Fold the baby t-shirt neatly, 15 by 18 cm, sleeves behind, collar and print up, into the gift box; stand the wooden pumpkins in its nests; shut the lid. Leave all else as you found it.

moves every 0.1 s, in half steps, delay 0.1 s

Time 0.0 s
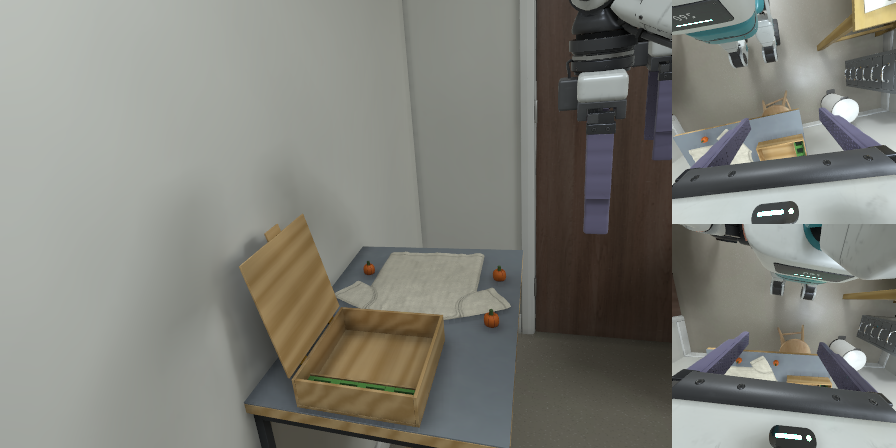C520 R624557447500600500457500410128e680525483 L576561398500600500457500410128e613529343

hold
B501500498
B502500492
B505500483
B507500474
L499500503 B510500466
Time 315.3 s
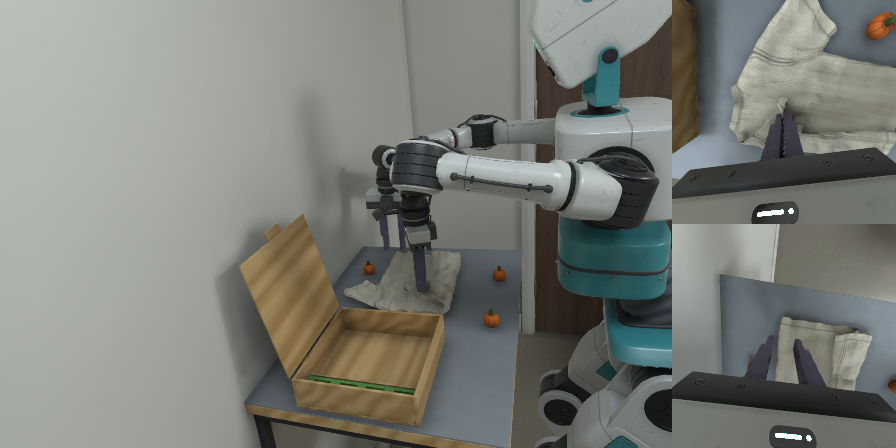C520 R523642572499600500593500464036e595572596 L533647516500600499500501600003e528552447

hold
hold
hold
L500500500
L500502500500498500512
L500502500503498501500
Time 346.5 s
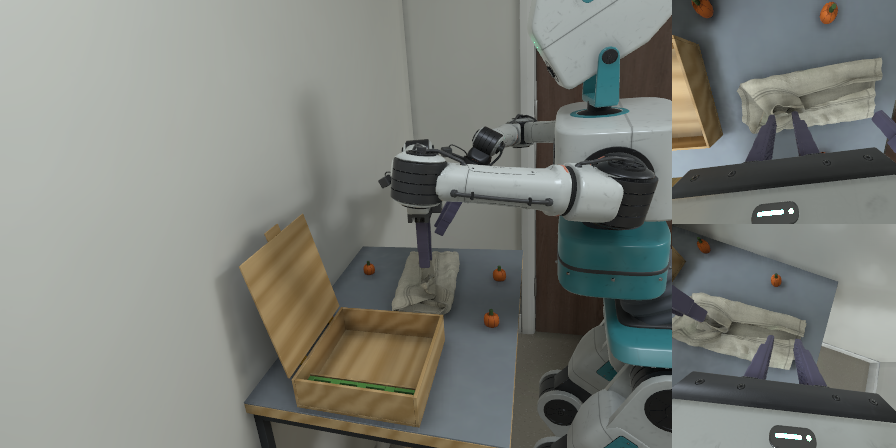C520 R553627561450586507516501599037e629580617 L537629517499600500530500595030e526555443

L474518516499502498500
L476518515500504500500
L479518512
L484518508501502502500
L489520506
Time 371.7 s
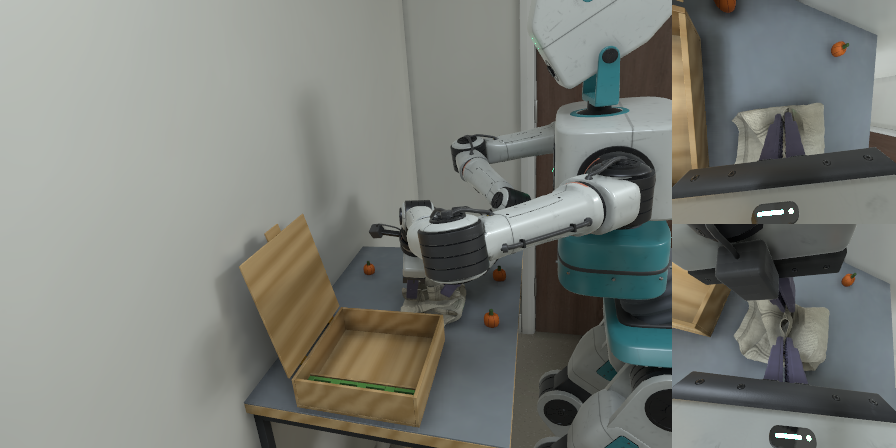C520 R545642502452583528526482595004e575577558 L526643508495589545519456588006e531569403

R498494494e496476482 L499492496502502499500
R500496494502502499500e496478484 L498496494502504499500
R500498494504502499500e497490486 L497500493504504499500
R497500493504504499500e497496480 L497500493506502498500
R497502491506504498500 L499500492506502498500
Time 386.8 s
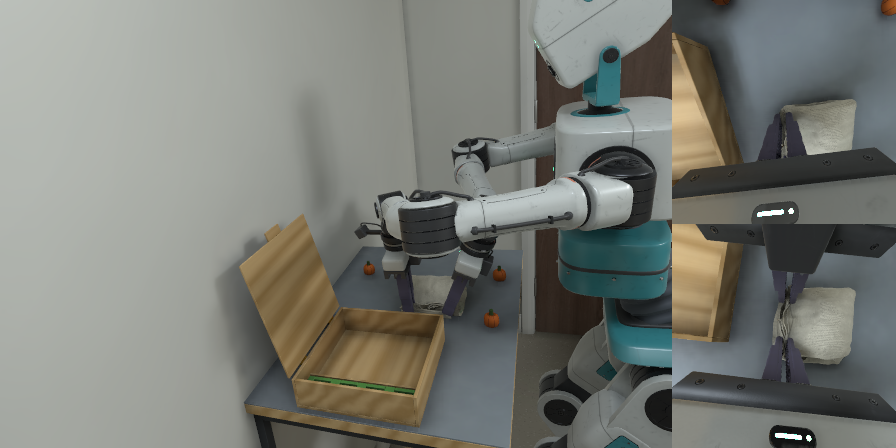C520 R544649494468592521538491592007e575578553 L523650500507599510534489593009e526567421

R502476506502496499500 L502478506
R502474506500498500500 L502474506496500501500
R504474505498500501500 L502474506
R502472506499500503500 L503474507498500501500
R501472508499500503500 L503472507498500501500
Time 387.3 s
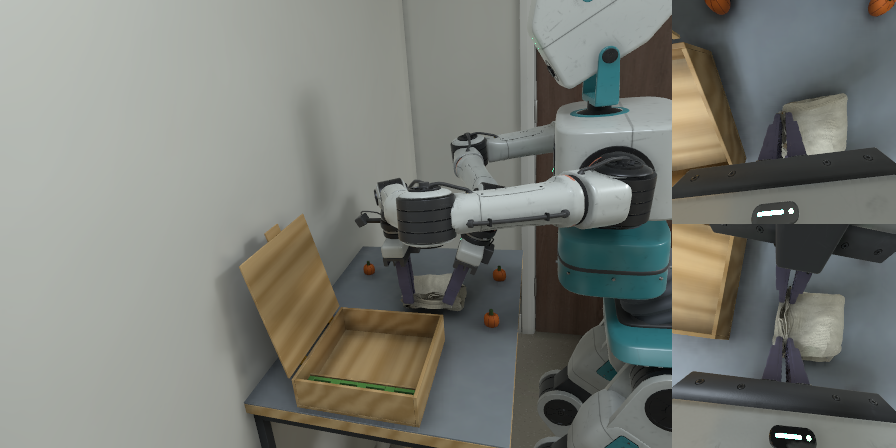C520 R545643495468592521536491593007e575575555 L524643502507600506536492593008e526564423

R503472509499500503500 L503470507
R506470511497500503500 L504470511496500501500
R507470512 L505470513
R506470517497500503500 L506470517496500501500
R504468518497500503500e505470526 L507468519496500501500e500492517
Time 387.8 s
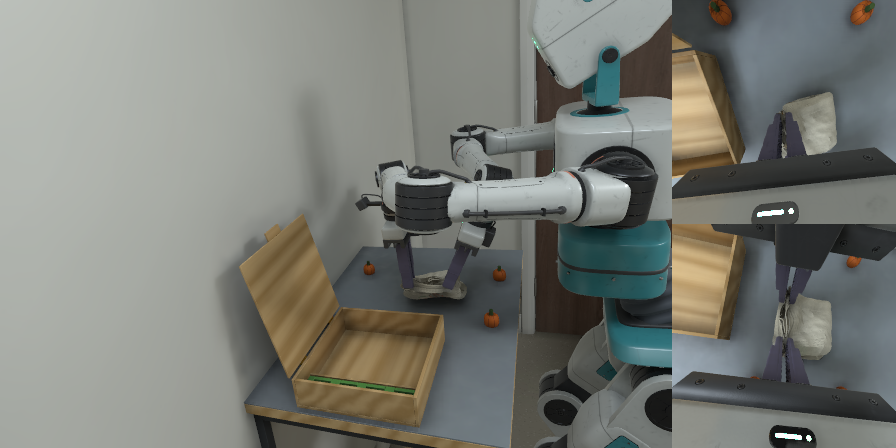C520 R546634498465592519536494593007e575571559 L525635505506600504536495593008e526560427

R506468521497500503500e508454527 L506466521497500503500e502478529
R508466521497500503500e510460526 L508468521495500504500
R510466520497500503500e509478524 L508466522
R507466519497500503500 L505466519496500501500
R506466515500500504500 L504466516
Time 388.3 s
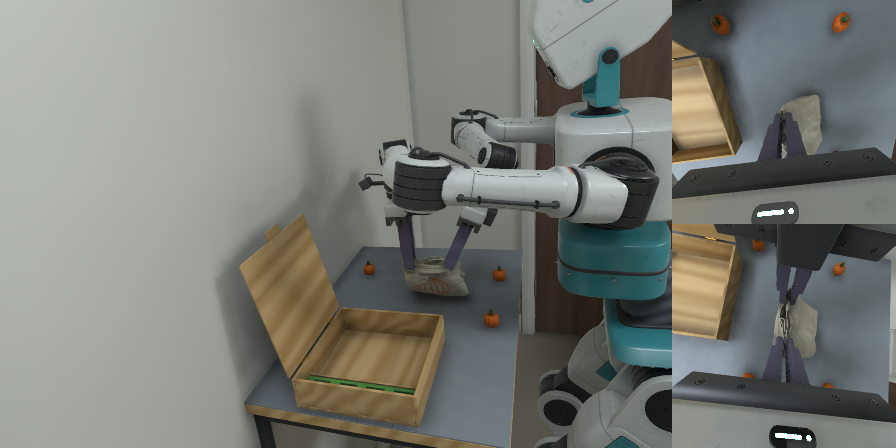C520 R548625504462591516536498593007e578562567 L527625511503600500536499593008e526555435

R504464511e509464512 L504466511499500503500
R503462507501498504500e511448507 L502462506
R502460506e511456507 L503458503501498502500
R502458506501496502500 L501458504500496500500
R502456506501494504500 L501456502500494500500
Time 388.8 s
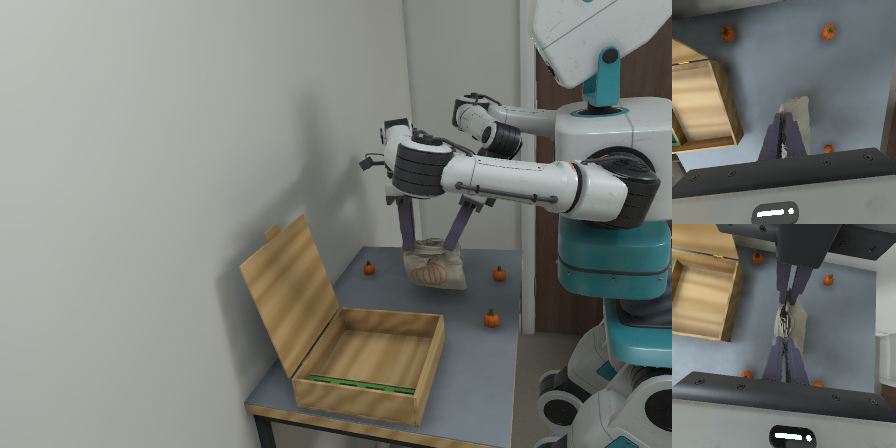C520 R549614506458590516535499594007e580553570 L528615513501600500535500594008e528549438

R502456506501494504500 L500458500501494502500
R502460506501492504500 L499460498501492502500
R500466504501490504500 L499466498500490500500
R500474504501490504500 L499474498500490500500
R501482502501490502500 L497482493498490501500
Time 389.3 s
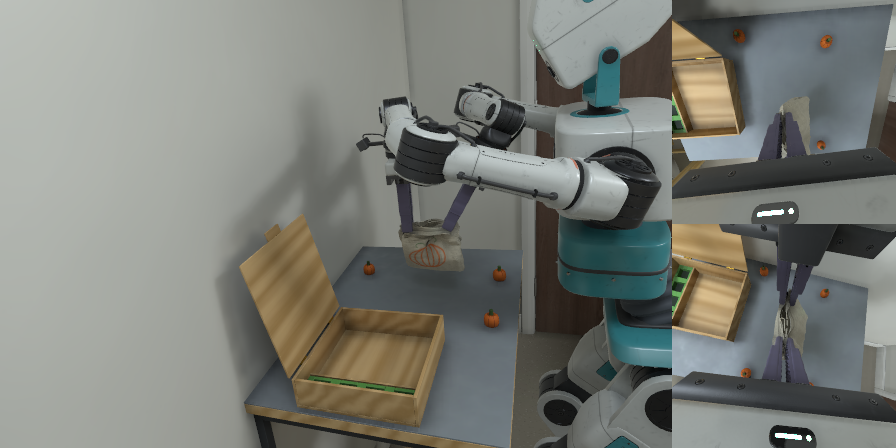C520 R549604508454588514527499596007e583547573 L528604513501600500528500596008e529544438

R499486498501488502500 L496486489498488501500
R495488493501484502500 L495490481500484500500
R493490486501482502500 L492490473500482500500
R492490479500480500500 L489490466500482500500
R492490478500480500500 L490492461500480500500
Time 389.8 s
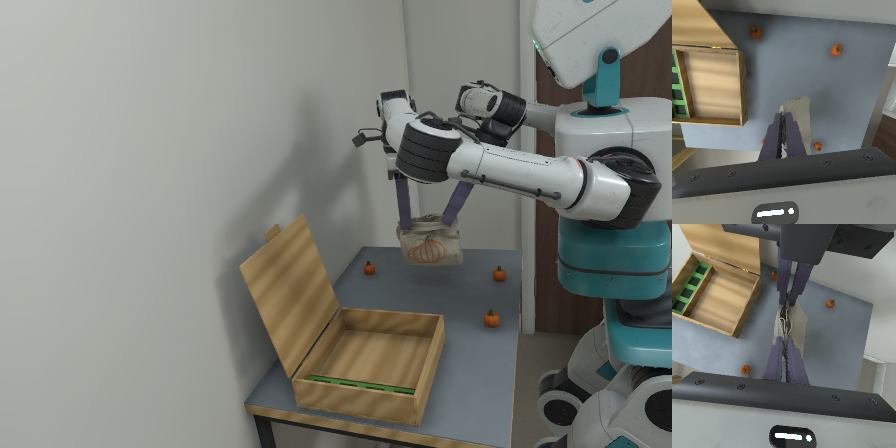C520 R548600506451587507513499599007e585546576 L526600508501600500514500599008e530542434

R488492474499478503500 L488492457500478500500
R487492471499476503500 L487492454500476500500
R484492468501474502500 L486492450500474500500
R483492466501472502500 L486492445500474500500
R483494466498472501500 L486494445498474501500
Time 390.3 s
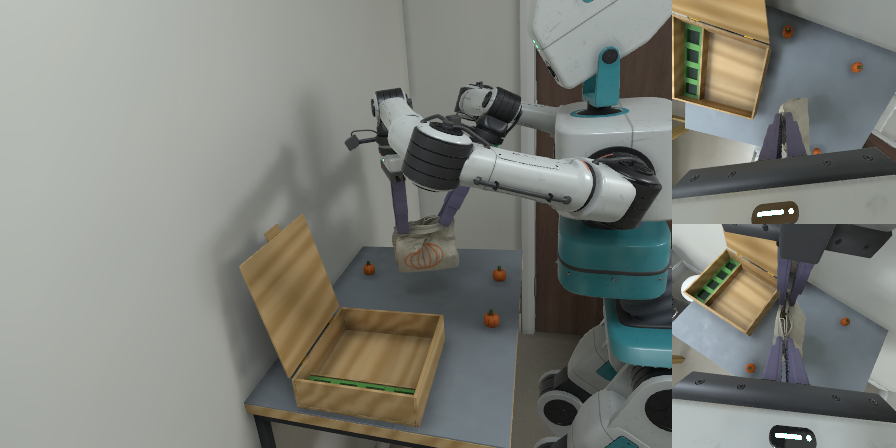C520 R544598498450586496491499600007e584547575 L522598495500600501491500600008e531542422

R483494466498474501500 L486494445497474499500
R480494465501474502500 L488496445499474498500e514498452
R480496465501474502500 L488496445500474500500
R483498466498474501500 L489496448500474500500
R484498468498474501500 L490498450498474501500
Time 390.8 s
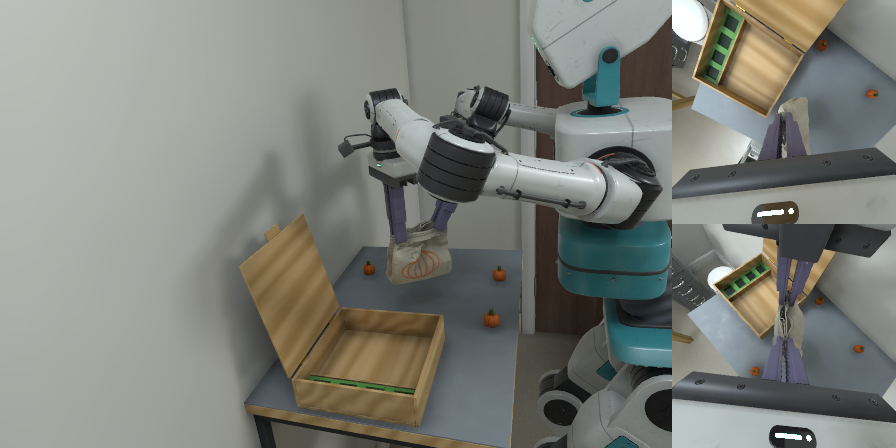C520 R539596488452586484466499594007e582549573 L519597479501600501466500594008e534542408

R483498470500476500500 L491498454498476501500
R485498471500478500500 L493498458500478500500
R486498473498478501500 L494500460500480500500
R486498475499478503500 L495500463498480501500
R487500477501480502500 L496500465498480501500
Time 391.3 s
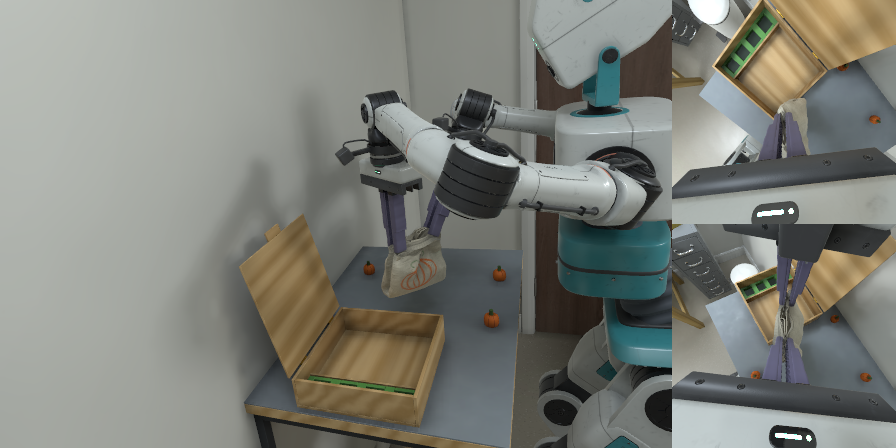C520 R535596480457586473446500584007e581553571 L517596467500600501446500584008e538545398

R487500477500480500500 L498500465500480500500
R487500477500480500500 L498500465500480500500
R487500477501482502500 L496500465500482500500
R487502477501482502500 L496502467500482500500
R487502477501480502500 L498502467500480500500
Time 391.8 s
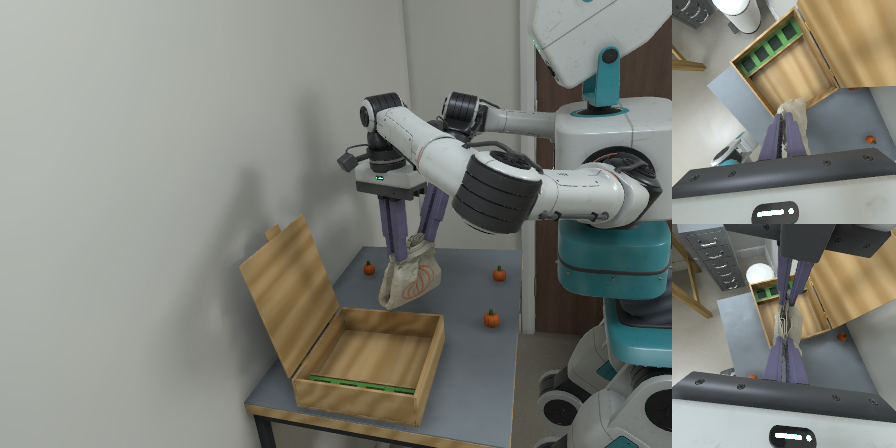C520 R531596474462586466431498573007e579555567 L516596458500600501432499573008e542547390

R487502477501480502500 L498502467501480502500
R487502477501482502500 L499502468501482502500
R487502477501482502500 L499502468501482502500
R488502479501482502500 L498502471501482502500
R490502478501482502500 L500504470501482502500
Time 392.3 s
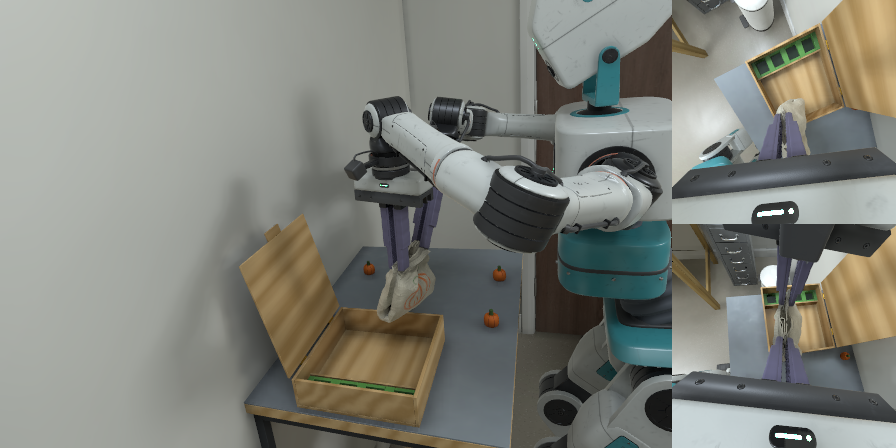C520 R528597467468586460419497559007e577557562 L515597449498600502419498559008e547550383

R489502476501482502500 L500504470501482502500
R487504477501482502500 L500504470500484500500
R488504479501482502500 L500504472500484500500
R490504478501484502500 L501506474501482502500
R490506480501484504500 L502506476501484504500
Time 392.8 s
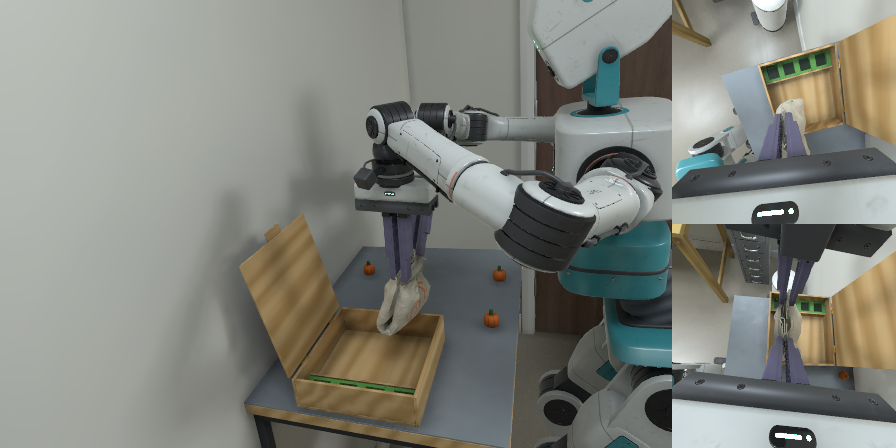C520 R524598461474586456410495544007e575559556 L515598441497600502411496545008e551554377

R493504488 L501504485501490502500
hold
hold
hold
hold
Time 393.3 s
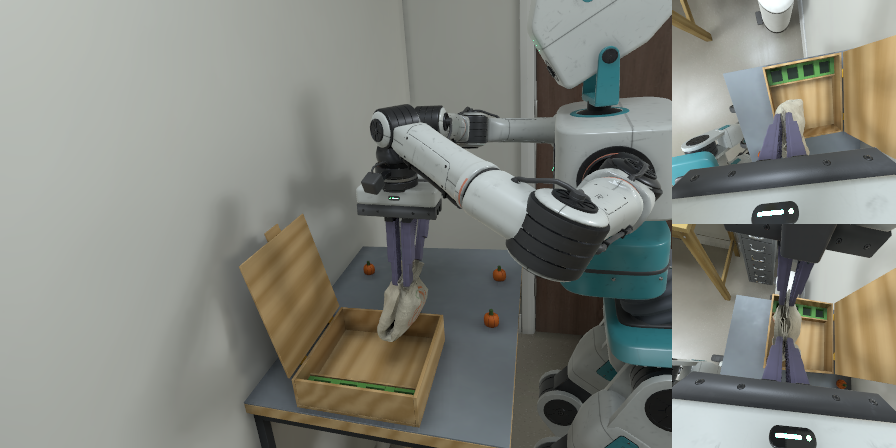C520 R523598459475586455408494539007e575560553 L515599438495600502408495539008e553556375

hold
hold
hold
hold
hold
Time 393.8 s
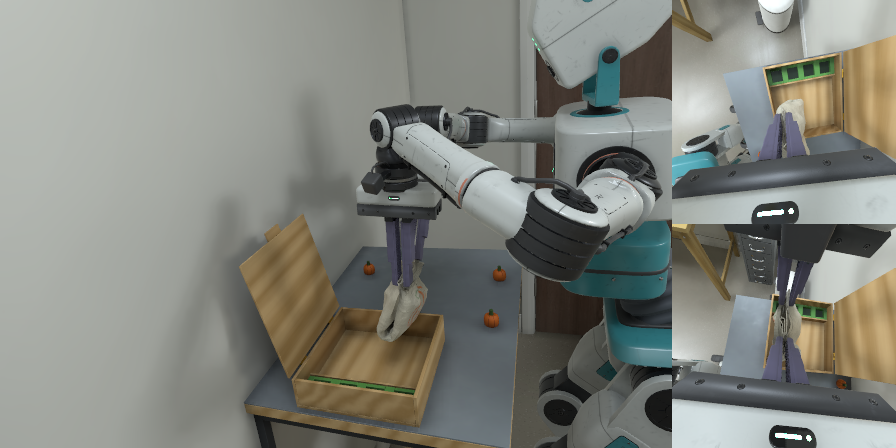C520 R523598459475586455408494539007e575560553 L516599438495600502408495539008e553556375

hold
R500500500499498498500
R499508498495498493500 L499508496498500494500
R498514494493498488500 L498514494496500489500
R498518494493498486500 L498518494494500485500
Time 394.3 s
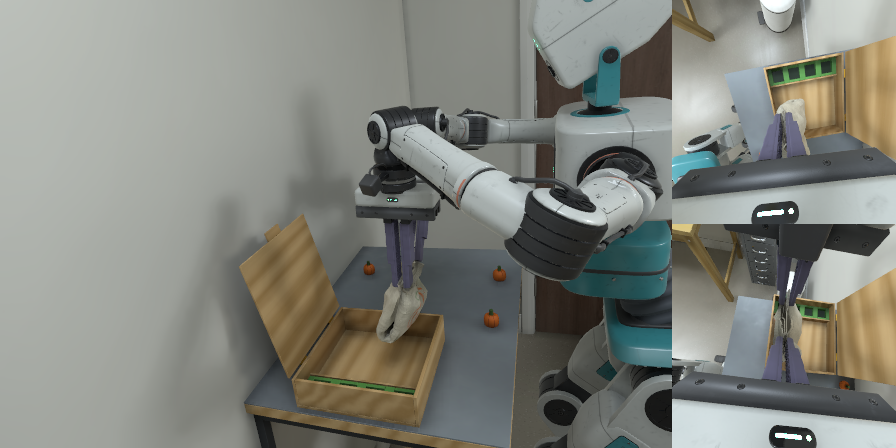C520 R523600459478586453408498539007e575561553 L515600438498600501408498539008e553556375

R498518494493498486500 L498518494493498488500e488490513
R498520494491500488500 L499518496494498489500
R498518494492500490500 L499518496496500489500
R497518497495498491500 L499520496496500489500
R497518497495498491500 L499520496497498491500
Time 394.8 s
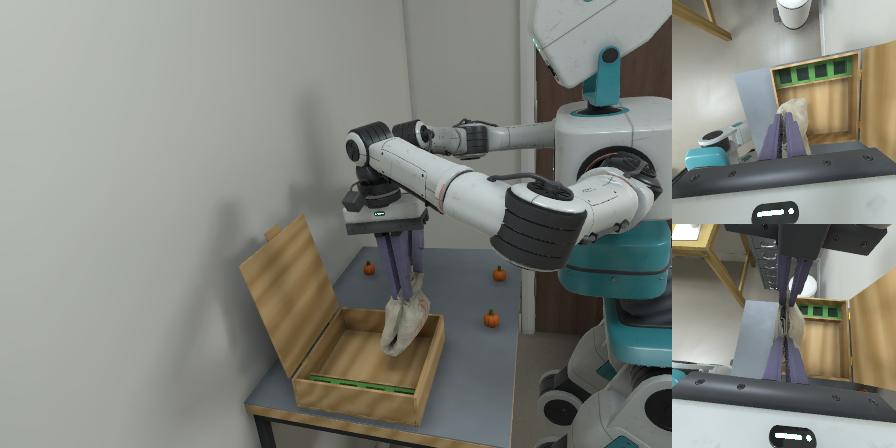C520 R522605457489584447408512538007e574567551 L515605436511599496408511539008e550555378

R497520499495500493500 L499518498498498494500
R500520500496500495500 L499518498496500495500
R500520500496500495500 L499520498496500495500
R498520501497500497500 L500520500499498496500
R498520501497498497500 L500520500499498496500
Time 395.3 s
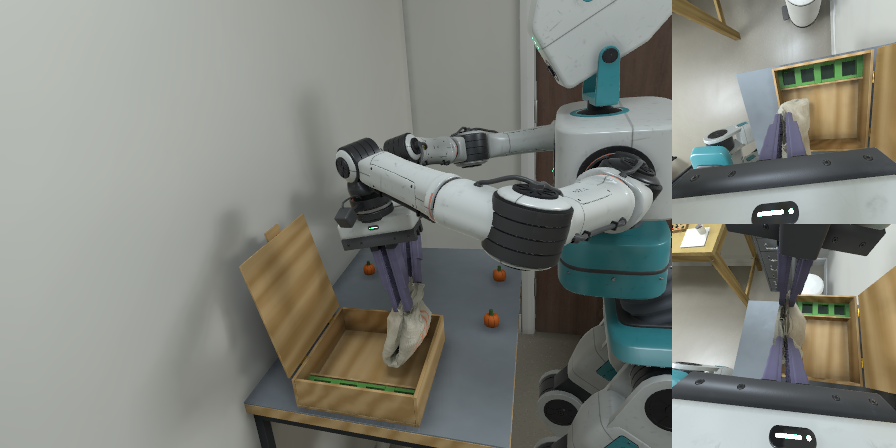C520 R522610457494582443409518537007e574571550 L515611436517598493409518537008e547555380

R500522500497498497500 L499520498499498496500
R499522498497500497500 L499522498
R498520501497500497500 L500522500499500498500
R498520501 L500520500499500496500
R498518501497498499500 L500518500
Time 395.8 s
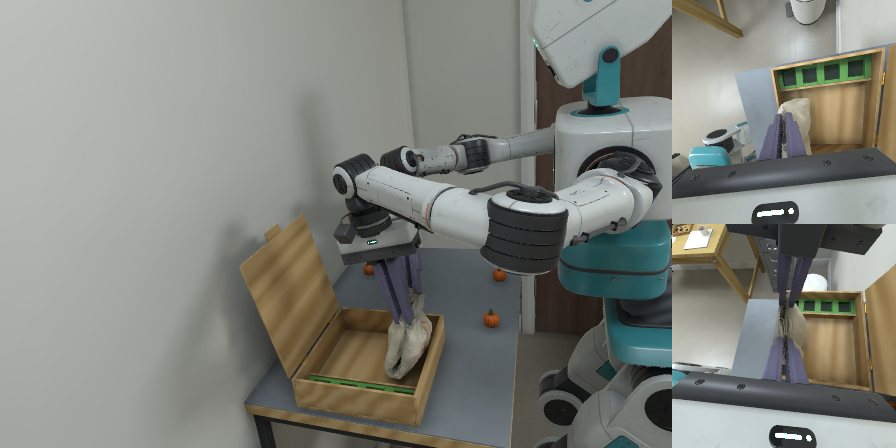C520 R522616457496581441409522535007e574575551 L515616436520598492409521536008e547557381

R500518500497498499500 L500518500
R500516500 L498516501
R496514501498500501500 L496514501
R494512502 L494512502
hold
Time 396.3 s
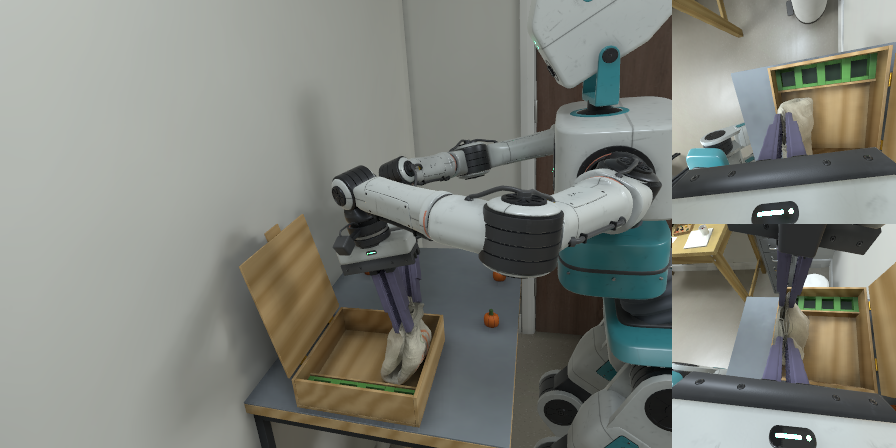C520 R521621457497580440409523534007e575579551 L514621436520598492409522536008e546558381

L498502501
hold
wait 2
R493504505501502504500 L493504505501498502500
R486508507500502506500 L486508507501498504500
R480510510500500506500 L482510509502498506500
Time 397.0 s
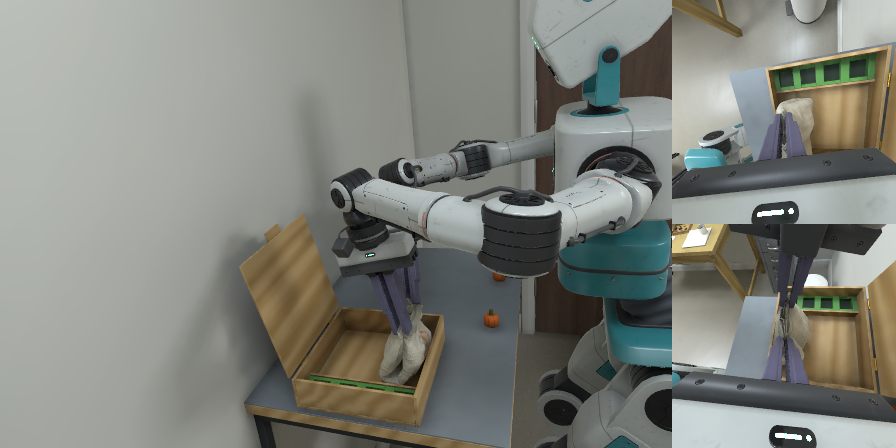C520 R520622457496580440409521535007e575579551 L513622436520598493409521535008e545558382

R478512510502500506500 L480510510503500507500
R478510510503500507500 L478510510503500507500
R478508510501500508500 L476510511502500506500
R478510510500500506500 L478510510502500506500e495492508
R480512510502500506500 L480512510503500507500
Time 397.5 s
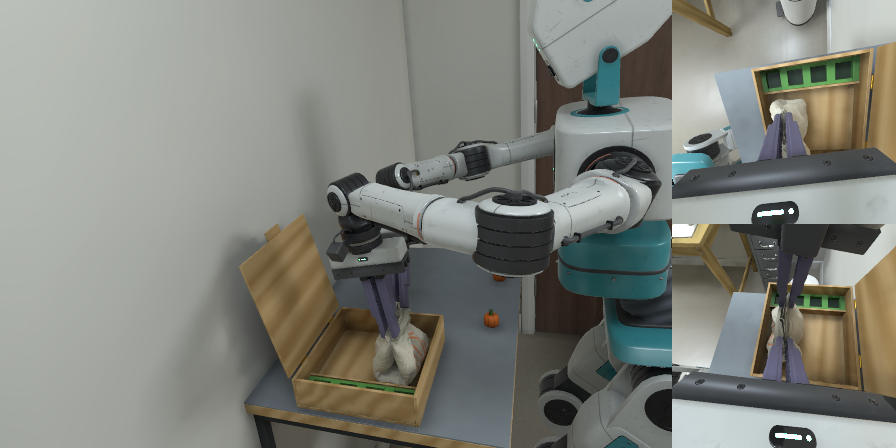C520 R514624460490580441408515536007e575580552 L507625439514599495408515535008e544558383

R482512509502500506500 L482514509503500507500
R482514509502500506500 L483516506502500506500
R482516509502502506500 L481516507502500506500
R484516508502500506500 L482516509502500506500
R482518509502500506500 L482518509502500506500
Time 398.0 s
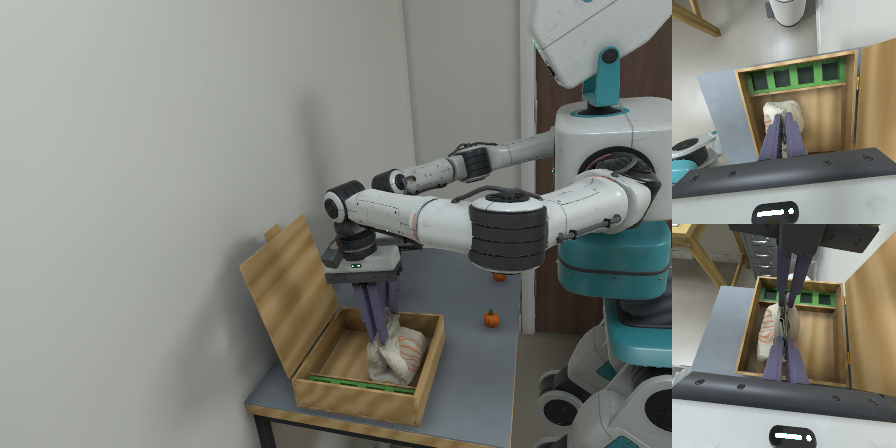C520 R509628463485580442407509536007e575581551 L502629442508600497407509536008e543558385

R481520507502500506500 L481520507502500506500
R484520508502500506500 L483520506502500506500
R486518507502500506500 L486518507502500506500
R486516507502500506500 L486518507502500506500
R487516505502500506500 L487518505502500506500
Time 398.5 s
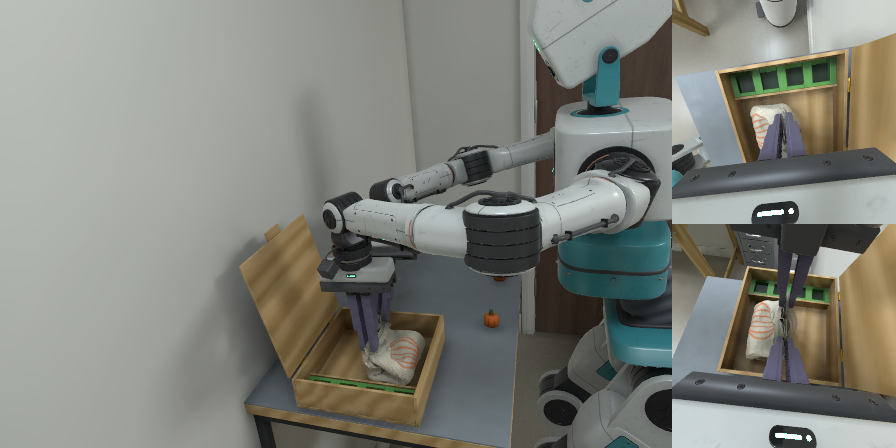C520 R504633465481581444407504536007e575583550 L497634444504600499407504536008e542560386

R487516505 L489516504
R489516506501500504500 L489516506501498504500
R489516506 L489516506
R491516505501500504500 L491516503501500504500
R491516503 L491516503
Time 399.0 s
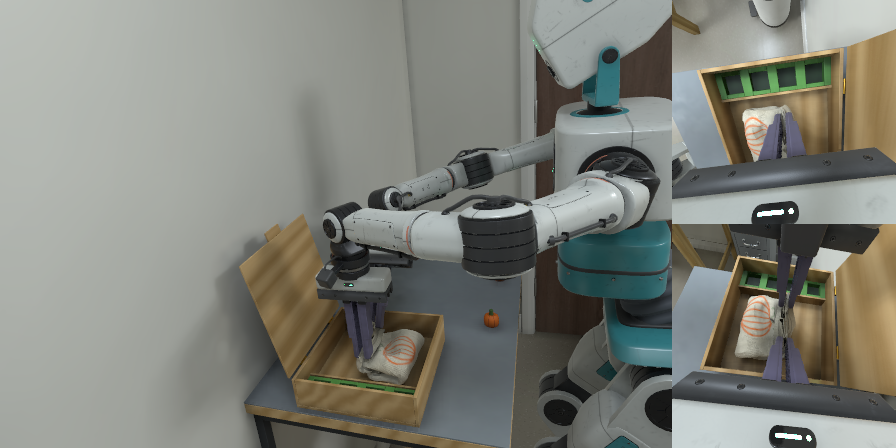C520 R501638466478581445407500536007e576585549 L494638445500600500406500535008e541561387

R491516503501500504500 L491516503501500502500
R493514503 L491514503501500504500
R494514502 L493514505
R494514502501500502500 L494514502501500502500
R494514502 L494514502
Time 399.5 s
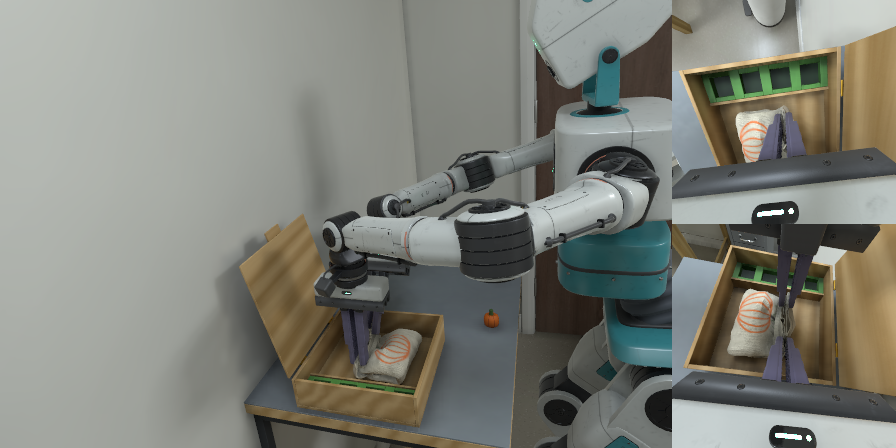C520 R499642467477581446407497536007e576586548 L492643446497600501407497535008e540562388

hold
R498502501 L500504500
hold
hold
hold
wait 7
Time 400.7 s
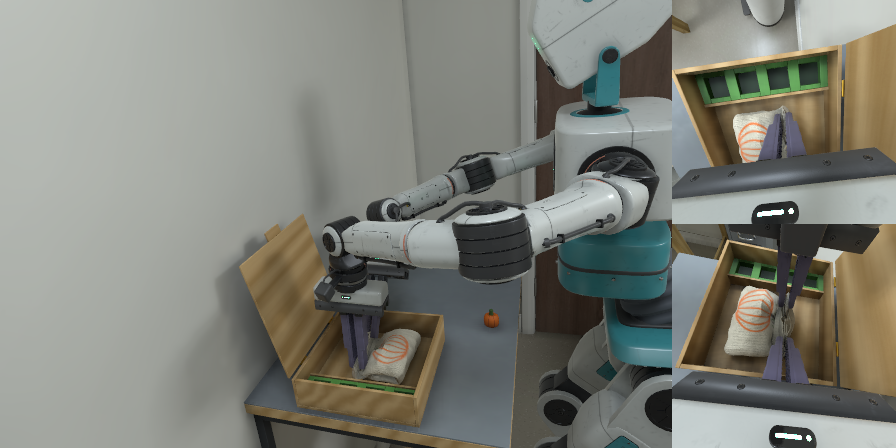C520 R498644468476581446407497536007e576587547 L491644447497600502407497535008e540563388

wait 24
Re497486503
hold
R503500501502500499500e497482503 L502500499
R504500500501498497500e495480498 L506500498497502499500
R506500500500498496500 L507502495497502497500
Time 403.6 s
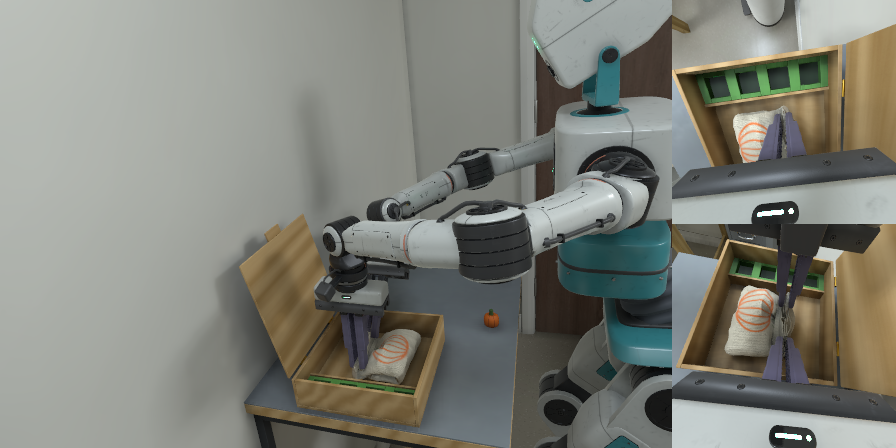C520 R498644468476581446407497536007e575584548 L491644447497600501407497536008e540563388

R507502497 L507502497499500496500
R507502497499500496500 L507502497499500496500
R507502497499500496500 L507502497499500496500
R507502497500500496500 L506502498499500496500
R507500497500500496500 L506502498499500496500
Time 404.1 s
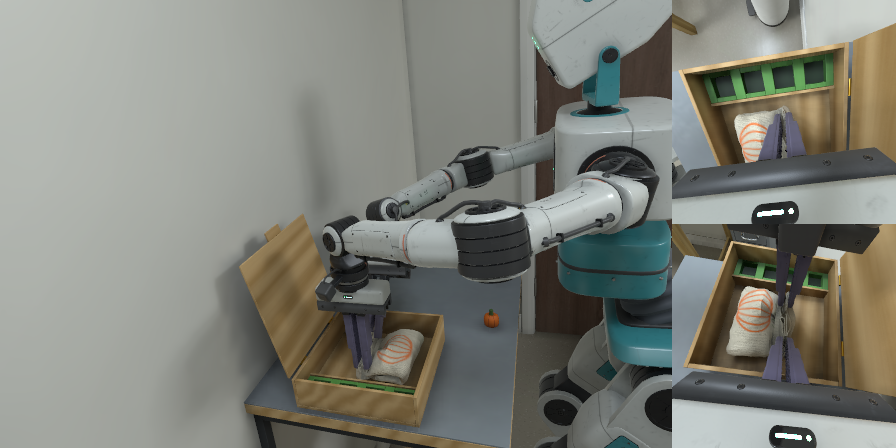C520 R500644467479581446407500536007e575583547 L493644446500600500407501536008e539563389

R507500497499500496500 L507502497499500496500
R507500497499500496500 L507502497499500496500
R507502497499498496500e500494500 L507502497499500496500
R507502497500498496500e499490496 L507502497499500496500
Re499490496 L507500497499500496500
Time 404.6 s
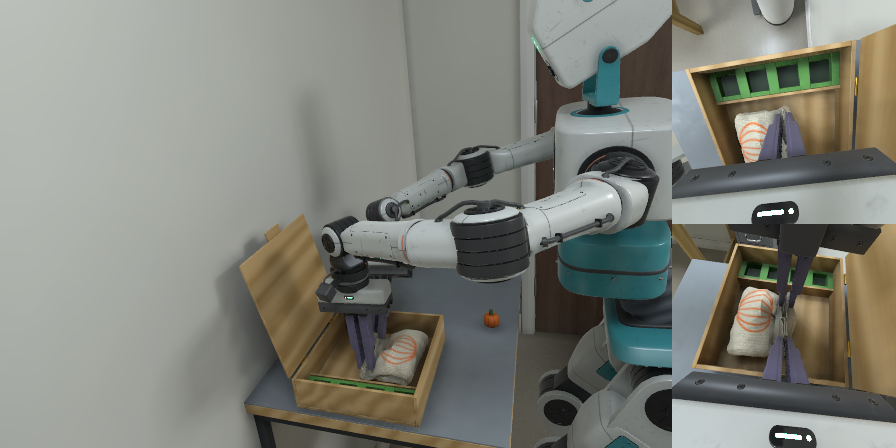C520 R502644466483582445407504536007e575582547 L495645445504600499407504536008e539563389

R504500499499500498500 L507500497499500496500
L507502497499500496500
L507502497499500496500
L504502499499500496500
L502502499
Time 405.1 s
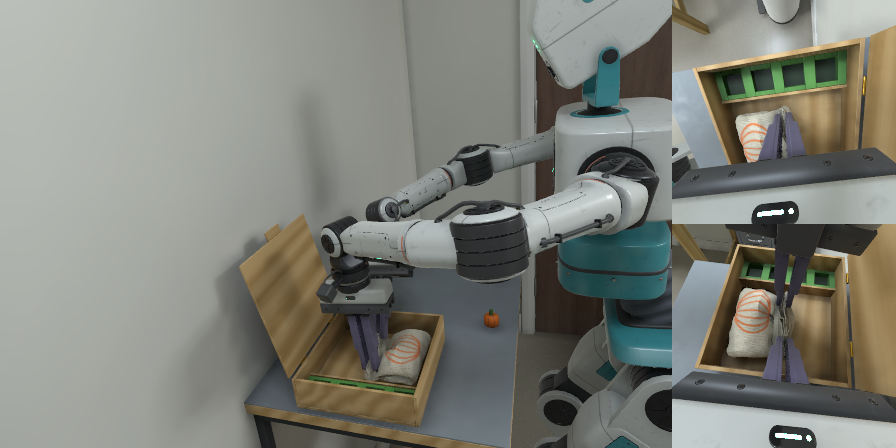C520 R503644466484582445407506536007e575581547 L497645445507600497407508536008e539563389

hold
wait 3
R498500501501500502508 L498500501498500501508
R496500501501500504517 L496500501498500501516
R495500504501500504500 L494502502
R494500502500500504511 L494502502501500502522
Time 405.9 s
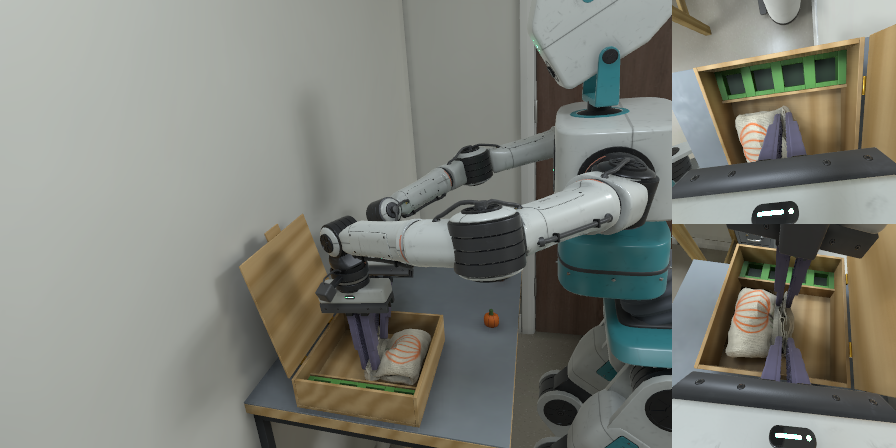C520 R503644466483582445407504536019e575581547 L497645445508600497407508536008e539563390

R494500502500500504500 L494500502
R494500502501500504505 L493498503501500504505
R494500502502500506500 L491500503501500504500
R494500502500500506500 L493500503501500504500
R493500505500500506500 L493500503501500504500
